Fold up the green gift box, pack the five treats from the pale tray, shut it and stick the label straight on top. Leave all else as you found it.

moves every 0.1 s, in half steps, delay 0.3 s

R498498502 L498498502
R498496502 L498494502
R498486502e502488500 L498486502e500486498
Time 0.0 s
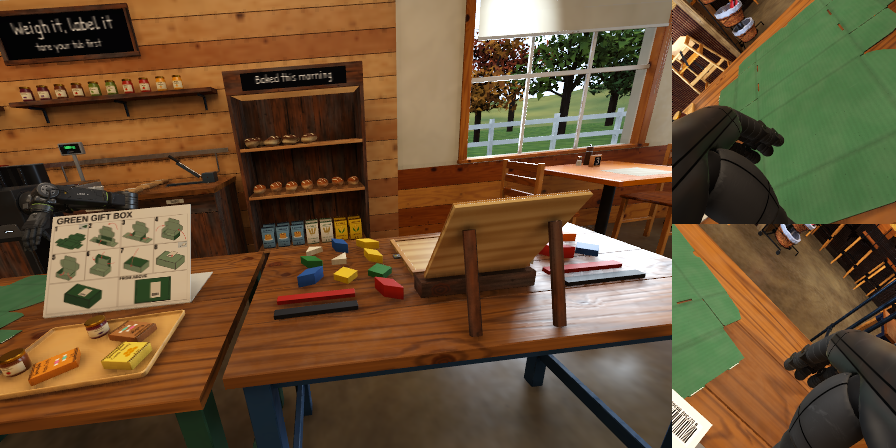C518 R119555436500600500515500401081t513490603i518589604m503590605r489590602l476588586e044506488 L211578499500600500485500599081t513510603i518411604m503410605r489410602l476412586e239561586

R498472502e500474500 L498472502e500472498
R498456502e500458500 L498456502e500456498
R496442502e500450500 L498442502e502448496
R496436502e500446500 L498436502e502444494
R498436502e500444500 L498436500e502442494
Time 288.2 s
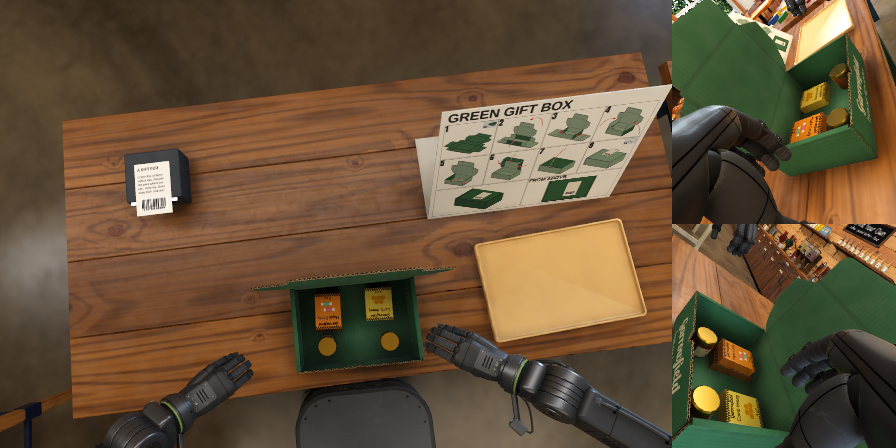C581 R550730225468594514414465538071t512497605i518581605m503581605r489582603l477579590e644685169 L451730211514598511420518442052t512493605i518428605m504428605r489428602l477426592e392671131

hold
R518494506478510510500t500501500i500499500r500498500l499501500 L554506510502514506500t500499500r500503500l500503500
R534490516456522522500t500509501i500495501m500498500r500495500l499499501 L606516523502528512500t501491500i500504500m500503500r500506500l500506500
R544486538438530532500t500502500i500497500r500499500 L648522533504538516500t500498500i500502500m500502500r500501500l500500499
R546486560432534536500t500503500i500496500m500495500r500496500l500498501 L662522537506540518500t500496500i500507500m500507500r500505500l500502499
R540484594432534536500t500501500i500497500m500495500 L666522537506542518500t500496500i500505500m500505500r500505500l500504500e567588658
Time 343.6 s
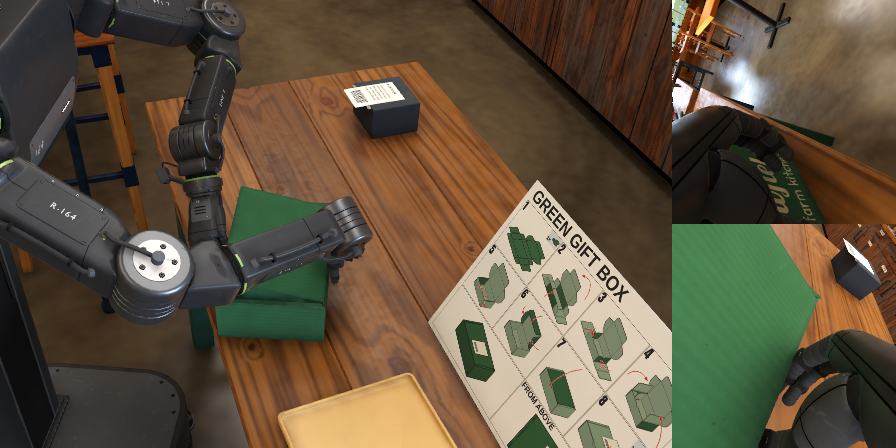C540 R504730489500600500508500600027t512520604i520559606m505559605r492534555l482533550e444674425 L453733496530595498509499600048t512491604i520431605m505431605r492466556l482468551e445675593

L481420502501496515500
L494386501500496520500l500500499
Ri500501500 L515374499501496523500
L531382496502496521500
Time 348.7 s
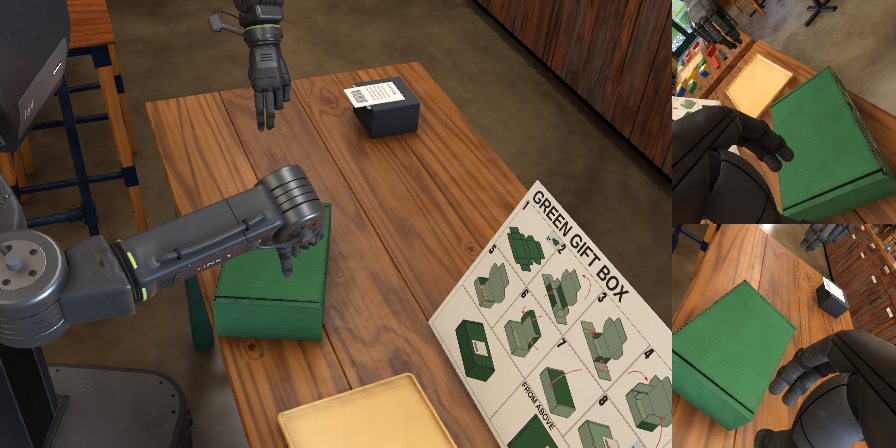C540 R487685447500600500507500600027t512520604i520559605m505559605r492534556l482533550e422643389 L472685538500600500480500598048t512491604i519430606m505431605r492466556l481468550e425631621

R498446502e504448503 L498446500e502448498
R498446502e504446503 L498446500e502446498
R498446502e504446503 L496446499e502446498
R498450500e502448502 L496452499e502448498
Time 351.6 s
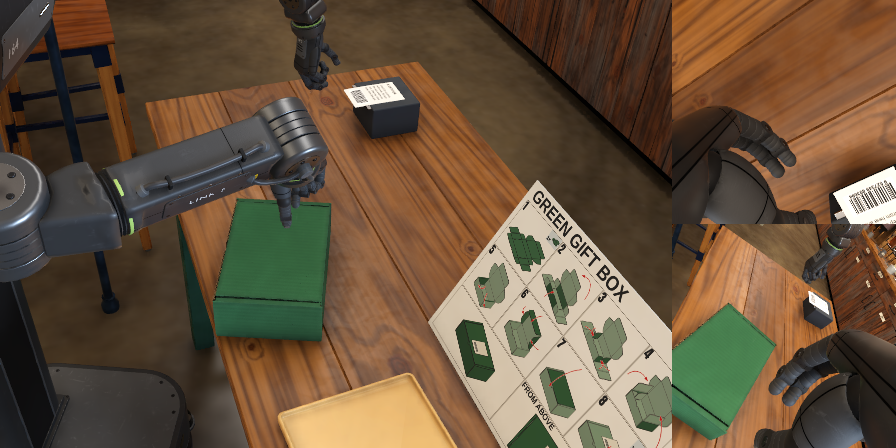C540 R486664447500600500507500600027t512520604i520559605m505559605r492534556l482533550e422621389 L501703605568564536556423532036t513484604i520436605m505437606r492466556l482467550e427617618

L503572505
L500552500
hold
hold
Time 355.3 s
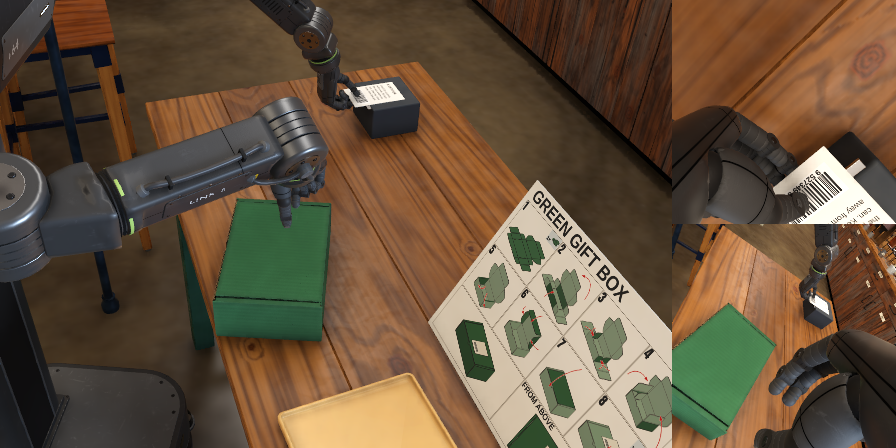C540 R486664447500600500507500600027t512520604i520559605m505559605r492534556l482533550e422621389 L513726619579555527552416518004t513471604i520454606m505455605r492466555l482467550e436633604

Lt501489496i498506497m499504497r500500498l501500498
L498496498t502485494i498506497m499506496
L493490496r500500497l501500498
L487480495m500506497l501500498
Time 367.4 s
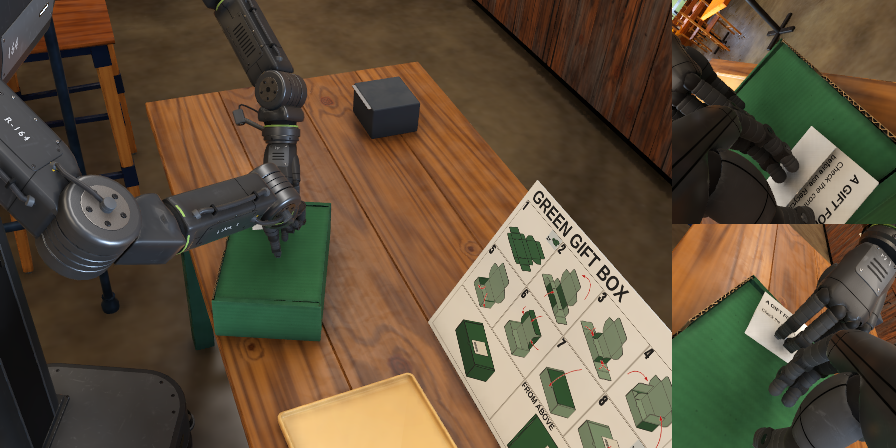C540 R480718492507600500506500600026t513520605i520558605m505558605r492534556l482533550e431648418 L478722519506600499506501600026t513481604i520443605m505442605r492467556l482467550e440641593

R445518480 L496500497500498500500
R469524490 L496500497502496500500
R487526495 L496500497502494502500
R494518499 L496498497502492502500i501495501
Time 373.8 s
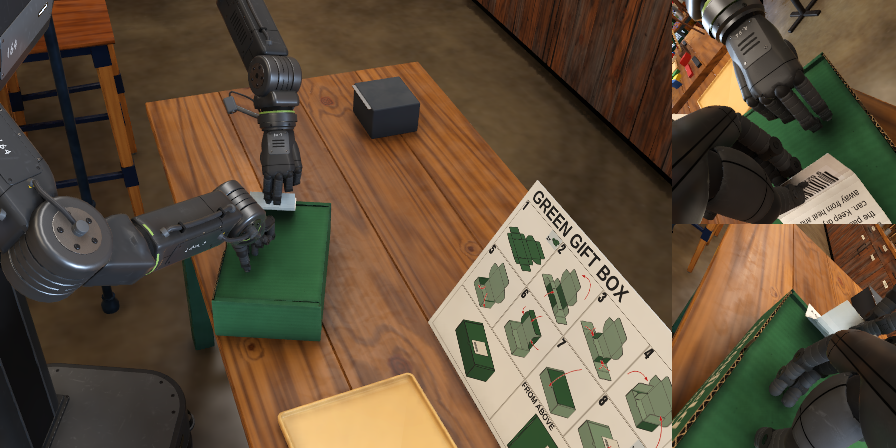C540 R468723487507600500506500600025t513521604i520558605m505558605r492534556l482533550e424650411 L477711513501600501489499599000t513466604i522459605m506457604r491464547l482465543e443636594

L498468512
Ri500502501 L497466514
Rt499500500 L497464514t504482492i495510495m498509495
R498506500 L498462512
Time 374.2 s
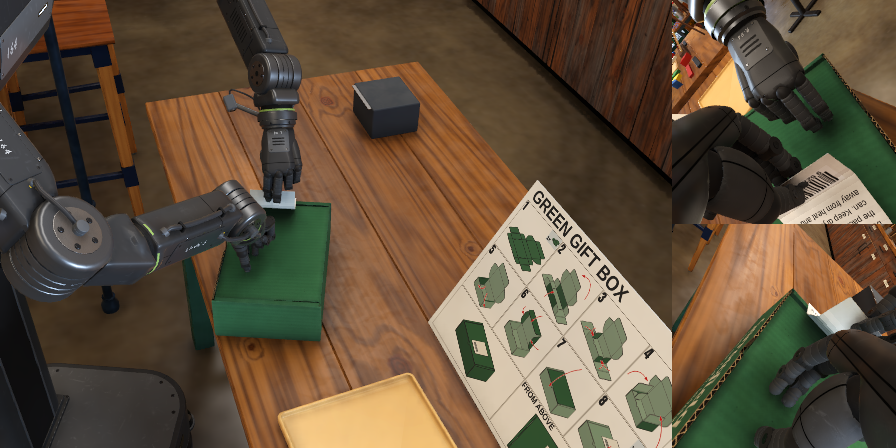C540 R468723487507600500506500600025t513521604i520559605m505558605r492534556l482533550e424650411 L477709513501600501489499599000t513466604i522459605m506457604r491464547l482465543e443635595

R498498500i500502501 L498458510
R500488498 L498452508
R510474490 L498448508
R524460481i500501500 L496450507
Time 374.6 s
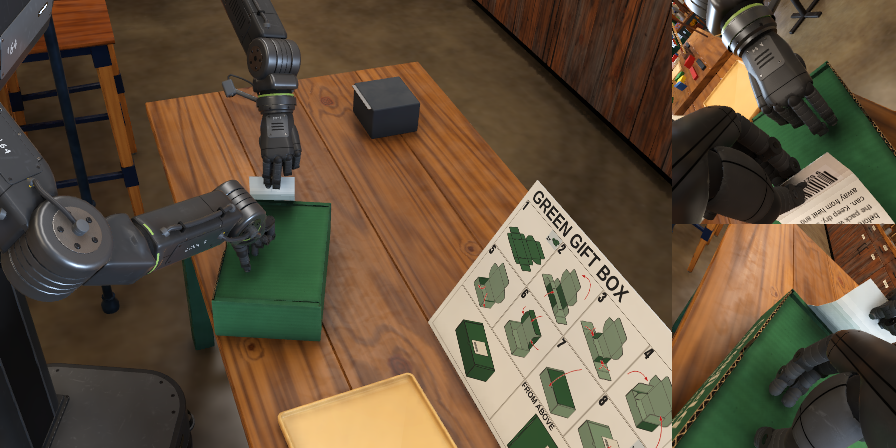C540 R468723487507600500506500600025t513521604i520558605m505558605r492534556l482533550e424650411 L477704516501600501489499599000t513466604i520458605m506457604r491464547l482465543e442632598

R542458466t501499500i500498499 L495464505
R556460455
R566464446
R571466443
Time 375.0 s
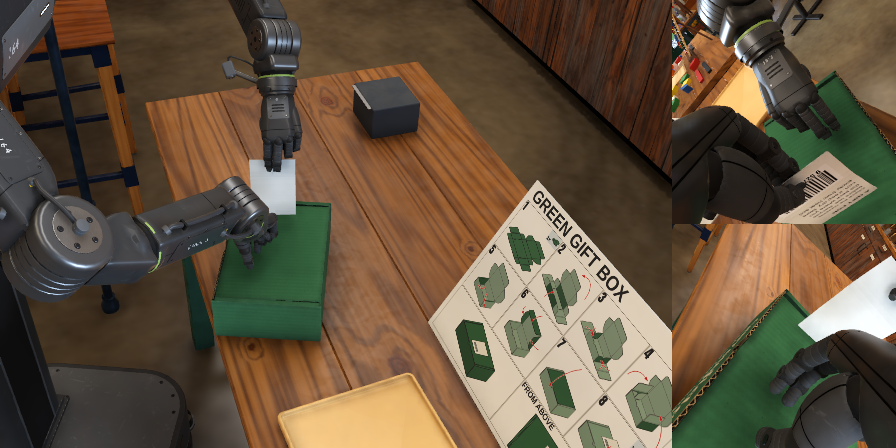C540 R470720486507600500506500600026t512521604i520560606m505558605r492534556l482533550e425648409 L477696517501600501489500599000t513466604i520458605m506457604r491464547l482465543e442628601

R571466443
R566468446
R545476462
R524486481
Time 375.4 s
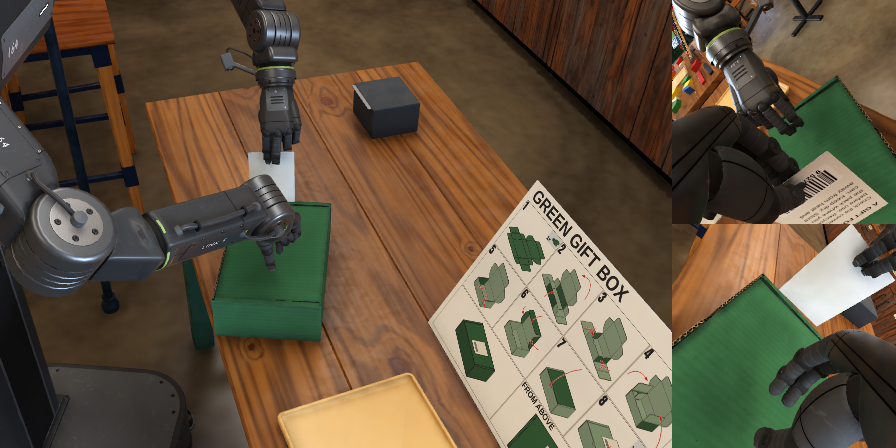C540 R480713478507600500506500600025t513520604i520558605m505558605r492534556l482533550e427644408 L477693517501600501489499599000t513466604i520458605m506457604r491464547l482465543e441627602

hold
hold
hold
L495498487511526498500
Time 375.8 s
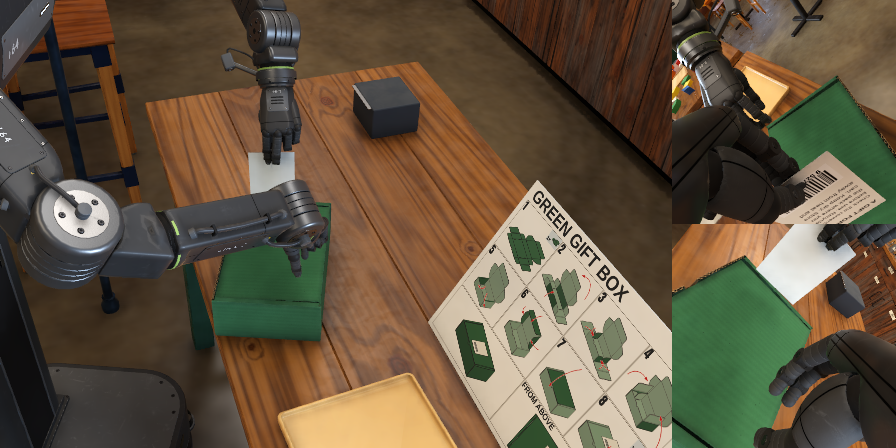C540 R489709471507600500506500600025t513520604i520558605m505558605r492534556l482533550e429642408 L477693517501600501489499599000t513466604i520458605m506457604r491464547l482465543e441627602

L492496472524552495500
L488496461533574490500e561482421
Re504494499 L487496456537580489500i497510496
L488496459536582485500
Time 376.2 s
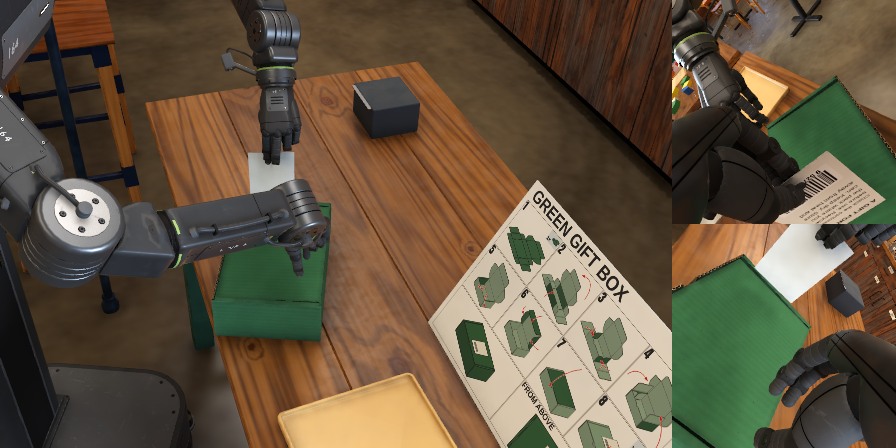C540 R490709471507600500506500600025t513520604i520558605m505558605r492534556l482533550e429642409 L477693517501600502492498600000t513466604i520458605m506457604r491464547l482465543e442627601

L488496461534582483500
L490498461531582478500
L492502461530582476500
L493504464527580471500
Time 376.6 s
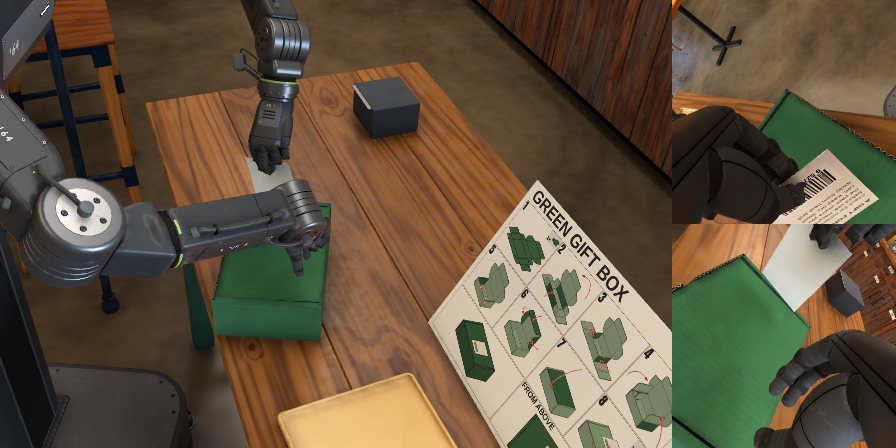C540 R490709471507600500506500600025t513520604i520558605m505558605r492534556l482533550e430642408 L475693511511598519534479592000t513466604i519458605m506458604r491464547l482465543e452624588

L497504465523580468500e522482425
L499506465517580467500e517480436
L501508465514580464500
L502510470512580464500
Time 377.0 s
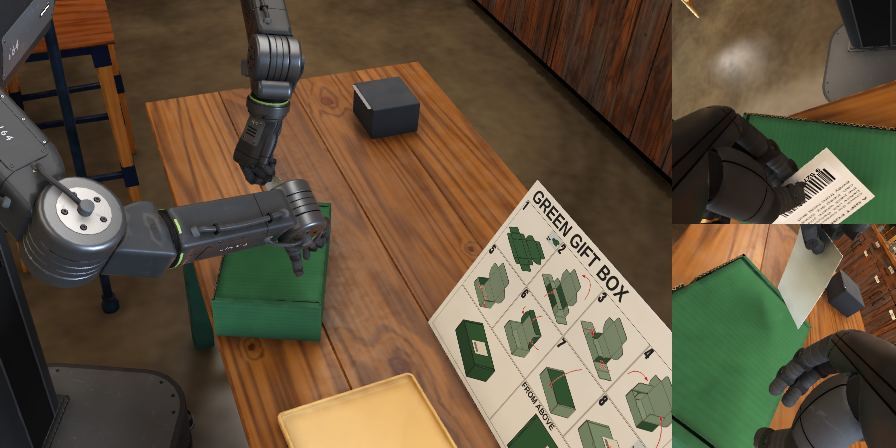C540 R490709471507600500506500600025t513520604i520558605m505558605r492534556l482533550e430641408 L475693505534591524567458562000t513466604i519458605m506458604r491464547l482465543e458622574

L504512472509574465500t503483493i498511495
L504516480505556475500
L500518488503534484500
L499522496502516492500
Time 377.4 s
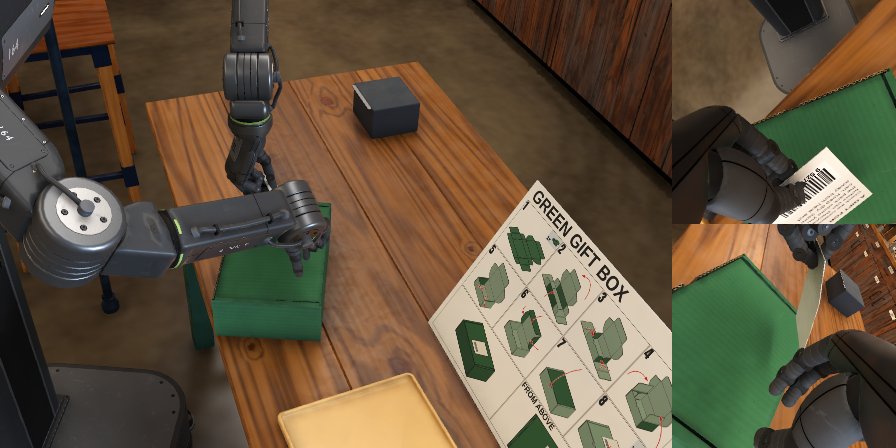C540 R490709471507600500506500600025t513520604i520558605m505558605r492534556l482533550e430641408 L477695498560579510576439523000t513466604i519458606m506458604r491464547l482465543e460619565

L498522500i497509496
L498516502
hold
L498500502498500500500
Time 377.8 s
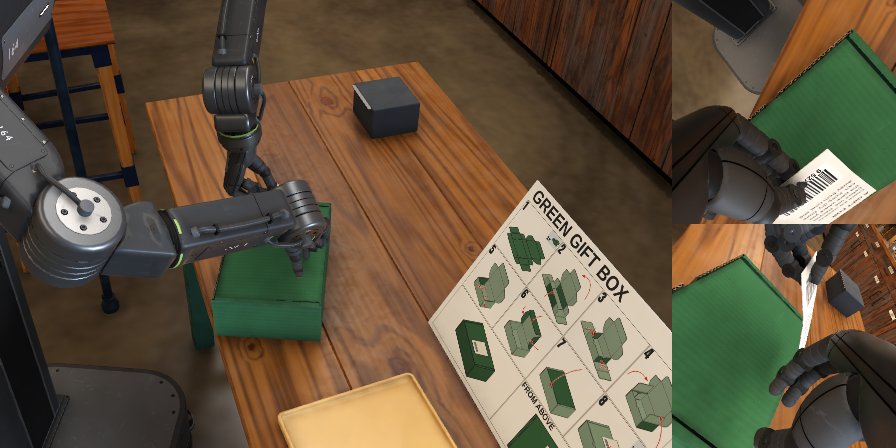C540 R490709471507600500506500600025t513520604i520558605m505558605r492534556l482533550e430641408 L478697495570572496572430502000t513466604i520458605m506458604r491464547l482465543e461619561

hold
hold
hold
hold
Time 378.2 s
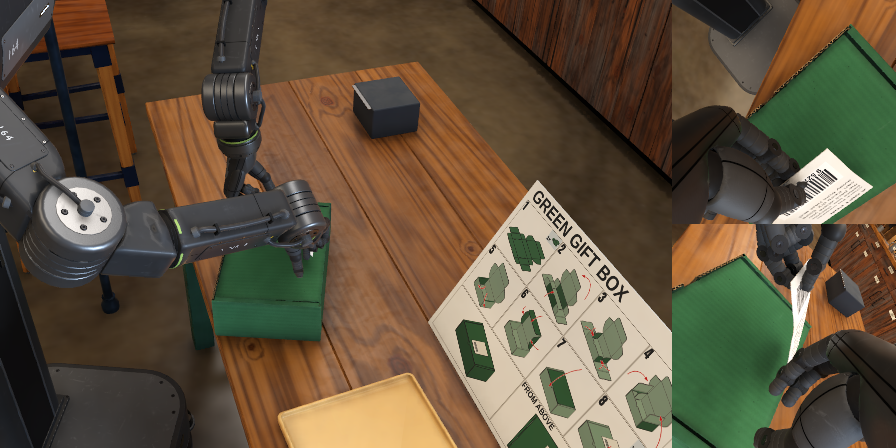C540 R490709471507600500506500600025t513520604i520558605m505558605r492534556l482533550e430641408 L478699495570571495571430501000t514466604i520458605m506458604r491464547l482465543e460620561

L496510501502502500500
L491518502504504499500
L489526504506504499500
L487528505506504499500
L483528505
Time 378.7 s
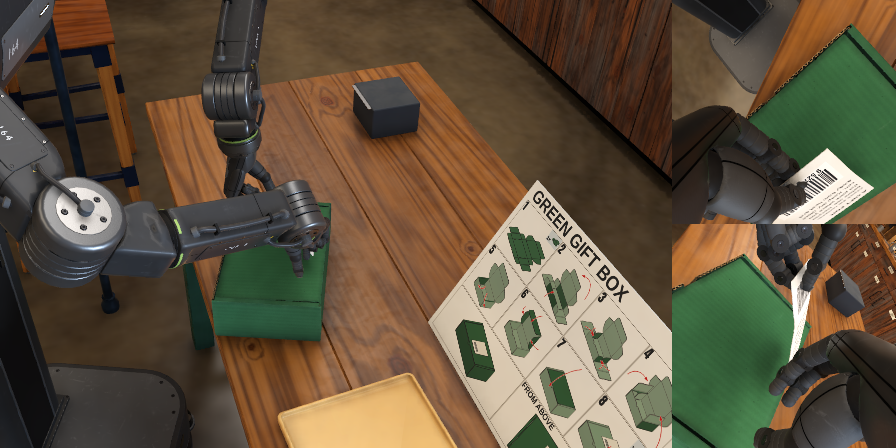C540 R490709471507600500506500600025t513520604i520558605m505558605r492534556l482533550e430641408 L478700495570571495571430501000t513466604i520458605m506458604r491464547l482465543e460621561

L479524504504502501500
L475524503
L474526505
L474528505
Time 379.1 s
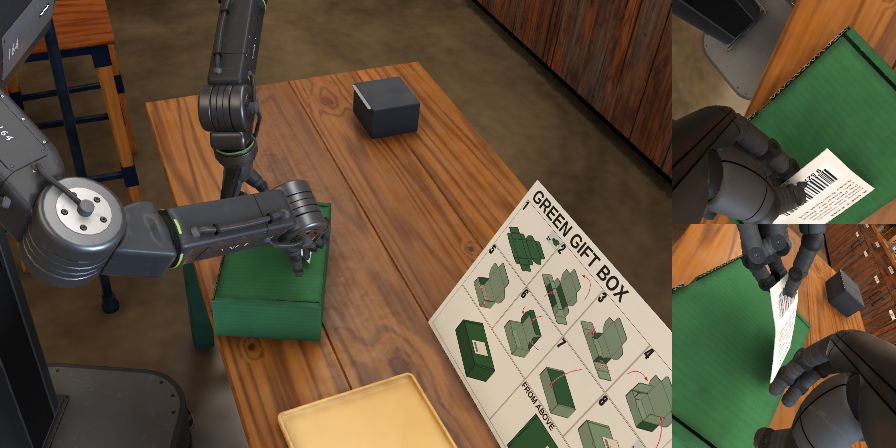C540 R490709471507600500506500600025t513520604i520558605m505558605r492534556l482533550e430641408 L476704495570571496571430497000t514466604i520458605m506458604r491464547l482465543e460623559

L479528504
R497502514 L481528502
R496506530 L485526503
R495512552 L487524501
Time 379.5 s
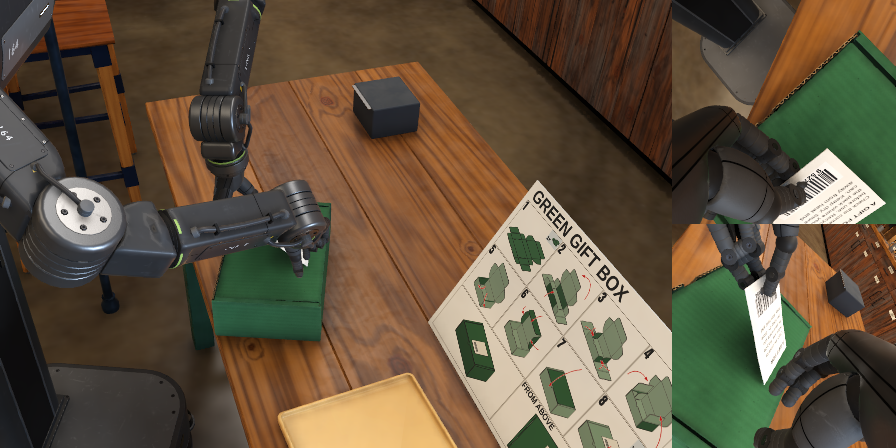C540 R490709471507600500506500600025t513520604i520558605m505558605r492534556l482533550e430641408 L472709496570572496571430496000t513466604i520458605m506458604r491464547l482465543e459626558

R496514569 L489522502
R496516579 L491522502
R495516583 L493520503
R495518585
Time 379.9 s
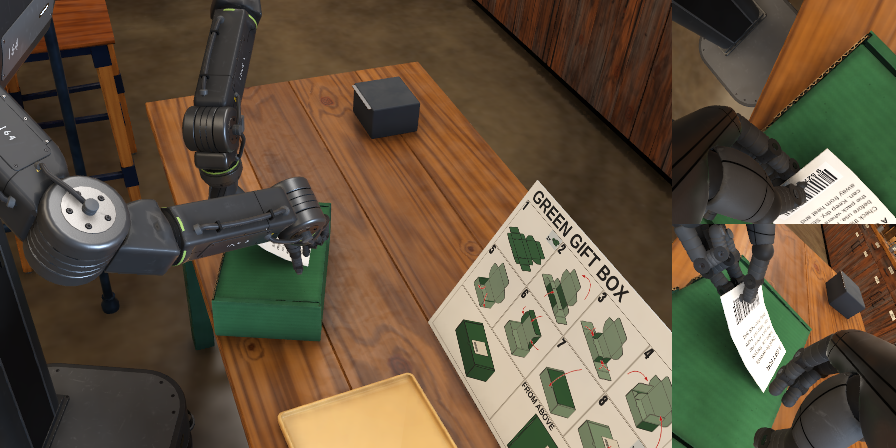C540 R489710475507600500506500600025t513520604i520558605m505558605r492534556l482533550e431642411 L470713496570572496571430496000t513466604i520458605m506458604r491464547l482465543e458629558

R496516579
R494512556
hold
hold
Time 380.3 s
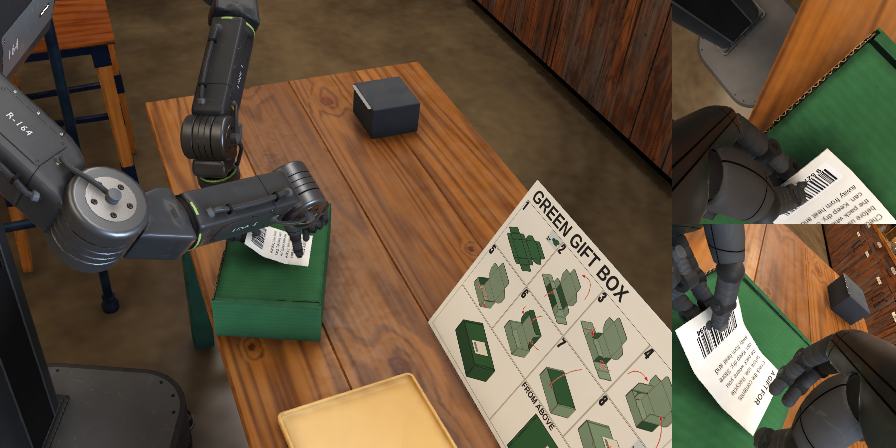C540 R489713488506600500506500600025t513520604i520558605m505558605r492534556l482533550e434645419 L469717496570572496571430496000t513466604i520458605m506458604r491464547l482465543e457631557

R497498504
R498498502
Lt502482492
hold
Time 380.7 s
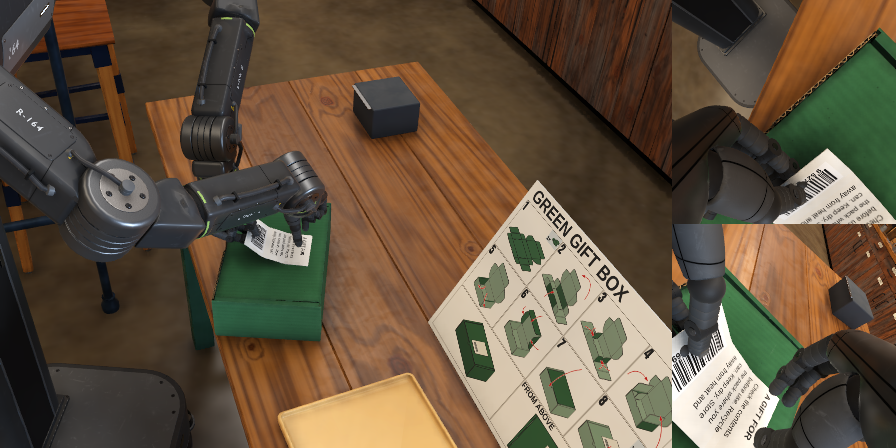C540 R489715495507600500506500600025t513520604i520558605m505558605r492534556l482533550e436647424 L469717496570572496572430496000t513466604i520458605m506458604r491464547l482465543e457631557

hold
L498500502
hold
hold
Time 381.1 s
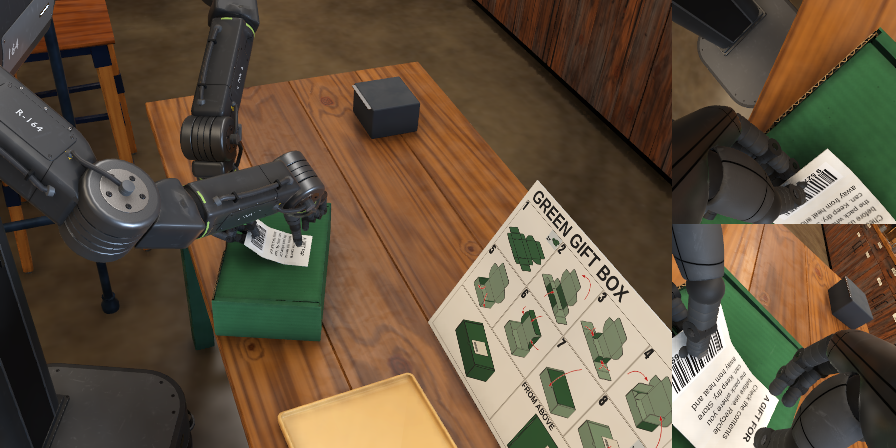C540 R489715495507600500506500600025t513520604i520558605m505558605r492534556l482533550e436647424 L469717496570572496572430496000t513466604i520458605m506458604r491464547l482465543e457631557

R498516502
R498534502 L500498502
R496538501
R498532500
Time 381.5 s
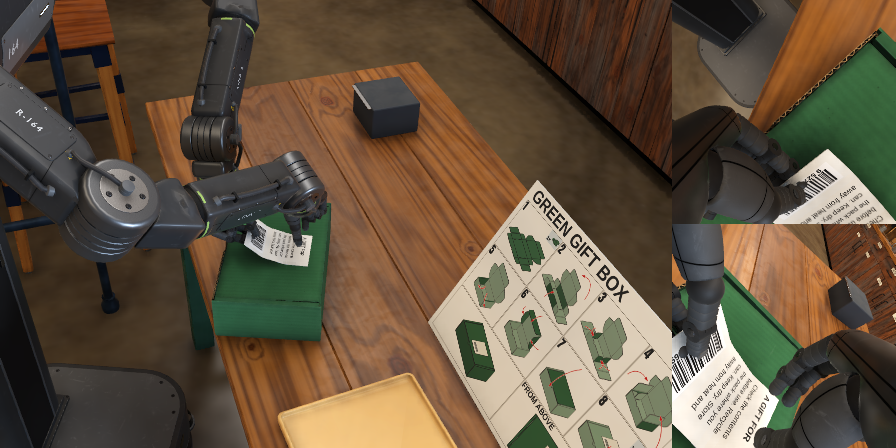C540 R489715495507600500506500600025t513520604i520558605m505558605r492534556l482533550e436647424 L469717496570572496572430496000t513466604i520458605m506458604r491464547l482465543e457632557

R498522502
R498518502 Lt501487495i498506497m499506497
Lt500495498i499502499m499502499
Rt500501500 L498498502t500501500i500499500m500499500
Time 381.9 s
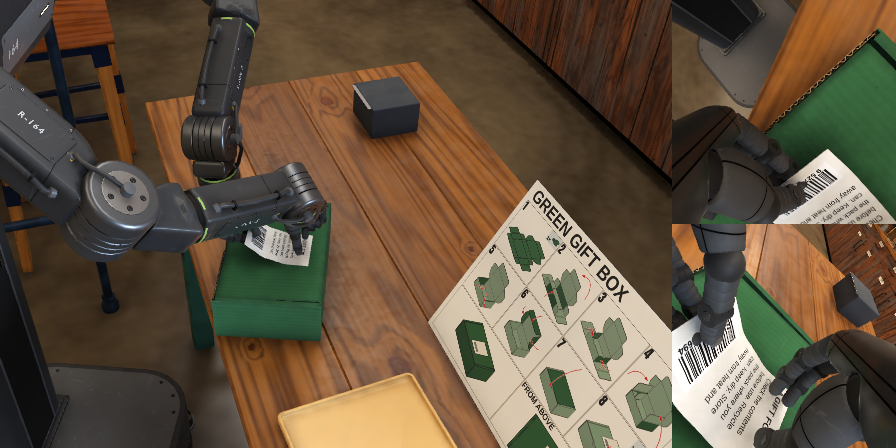C540 R489721495507600500506500600025t513520604i520558605m505558605r492534556l482533550e435649427 L469717496570572496572430496000t513466604i520458605m506458604r491464547l482465543e457631557

L498496502t500501500i500499500
Rt500501500
Lt500501500i500499500m500500499
L496496501t500504500i500496500m500496499
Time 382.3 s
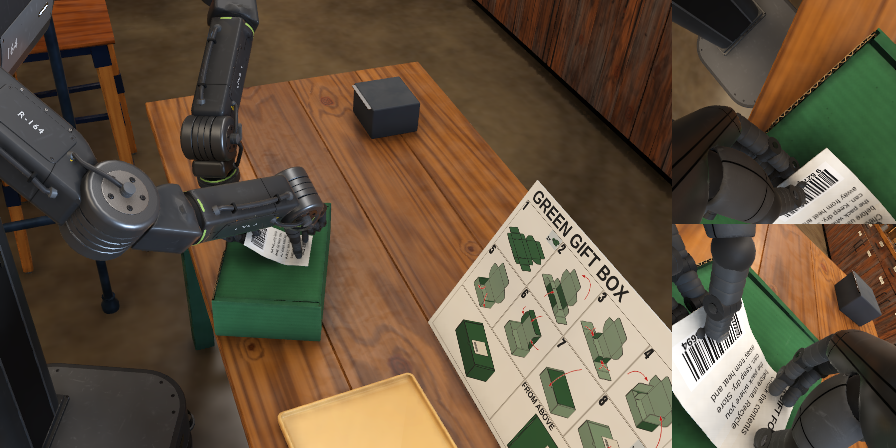C540 R488722495507600500506500600026t513520604i520558605m505558605r492534556l482533550e435650428 L469717496570572496571430496000t513467604i520457605m506456604r491464547l482465543e457631557

Ri500501501 L487494501t500511500i501486500m500489500r500501503l500501503e503492496
L477494501t500509500i500484500m499488501
L467494503t500505500i499487498m500493501r500501506l501502505
R496506499498500498500t499501501 L461494502i499496499m499497500r500501503l500501502
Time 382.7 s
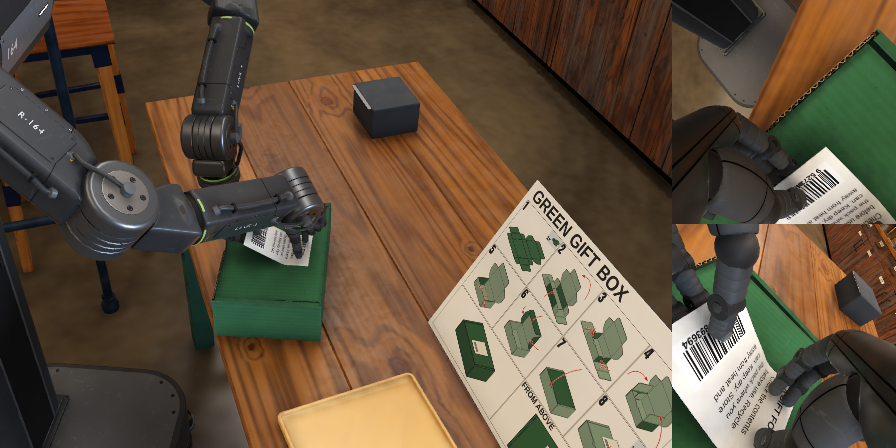C540 R489722495507600500506500600026t513520604i520558605m505558605r492534556l482533550e435650428 L469717496570572496571430496001t513469604i520456605m506454604r491464547l482465543e457631557

Rt498501501 L461494502i500502500l501502503
R498508498 L467496503i500504501m499501500r500500502l501501502
Ri500502500 L469498504500500500500
Ri500502500 L471498504l500500501
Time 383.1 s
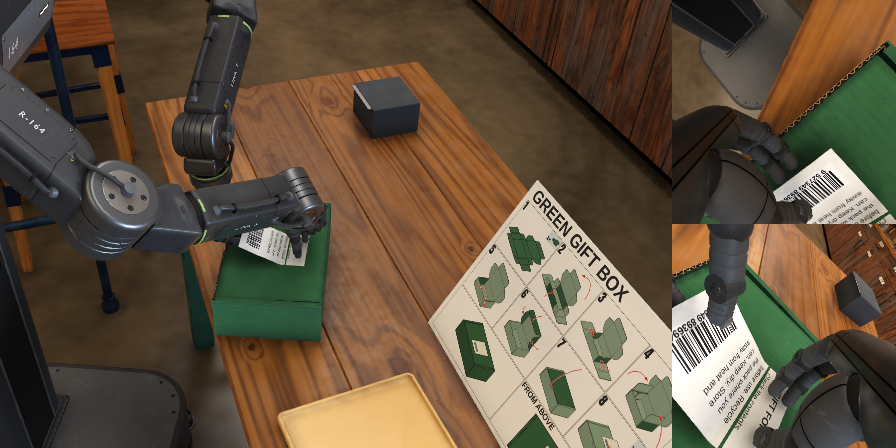C540 R488722495507600500506500600024t514521604i520557605m505558605r492534556l482533550e435650428 L465716497570571496571430496023t513477604i520440604m506444605r491466552l482467547e457631557

Ri500502500 L479498502r500500502
Rt498499499 Ll500500501
Rt498498499
hold
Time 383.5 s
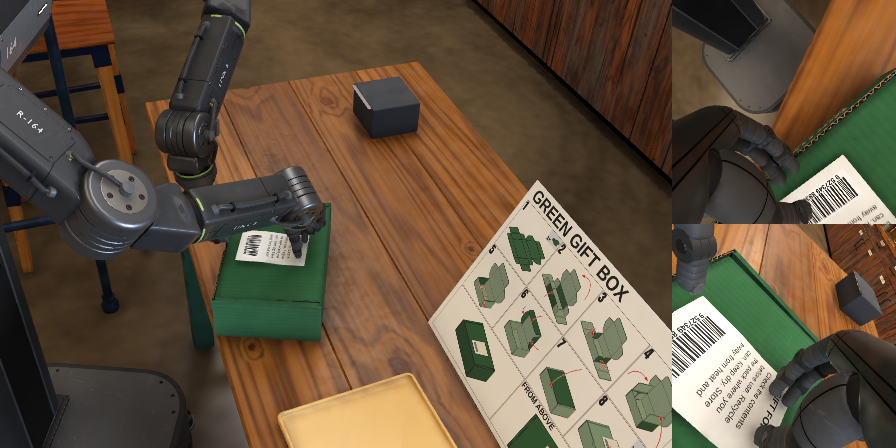C540 R488722495507600499506500600024t513522605i520558605m505558605r492534556l482533550e435650428 L459715497570571496571430496020t513477604i520444605m505444605r491466554l482468549e457631558

Rt498498500
hold
L498496508499486506500t500501500i500499500m500499500
Ri500503501 L498490520494462519500
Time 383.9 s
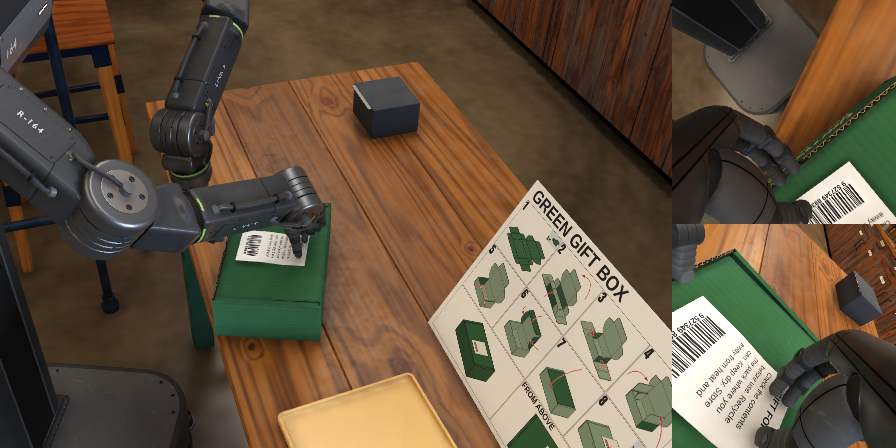C540 R488722495507600500506500600024t513521604i520558605m505558605r492534556l482533550e435650428 L458715497570571496571430496020t513477604i520444605m505444605r491466555l482468550e457632558

L497486532492438531500t500502500i500498500m500498500
L500484541488426536500
L501486543486422538500
Rt498498501 L505486544480420537500
